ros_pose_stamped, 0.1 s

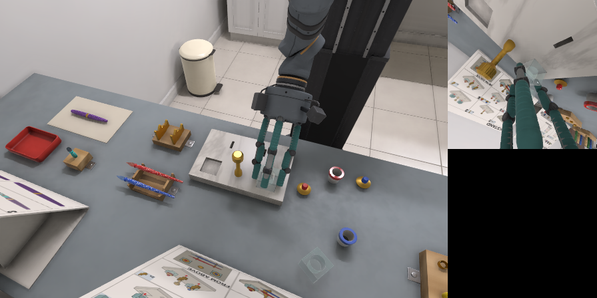R 531 -117 63, 72 2 -70, -70 -1 -72, 52. Camera 828 -68 571, -54 -27 -80, -37 93 -6
pose: {position: {x: 0.5308, y: -0.1166, z: 0.0626}, orientation: {x: -0.657, y: 0.645, z: -0.272, w: 0.279}}
gripper: {position: 0.0518}

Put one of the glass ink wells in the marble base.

pose: {position: {x: 0.5308, y: -0.1166, z: 0.0566}, orientation: {x: -0.657, y: 0.645, z: -0.272, w: 0.279}}
gripper: {position: 0.0460}
